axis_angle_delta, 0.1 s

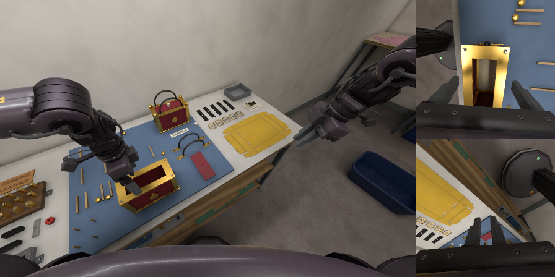R 435 -301 215, 3 34 -94, -100 9 0, 17. L 333 236 153, -8 -6 -99, 87 48 -10, 99. Base. Head 0 50. Camera 131 0 587, 64 0 -77, 0 -100 0

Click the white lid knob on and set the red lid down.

right position: 0.0 0.0 0.0
left position: 3.2 -1.4 1.0; rotation: 0.07 -0.34 -0.94 11.6; gripper: 6.2
base: 0.0 0.0 0.0
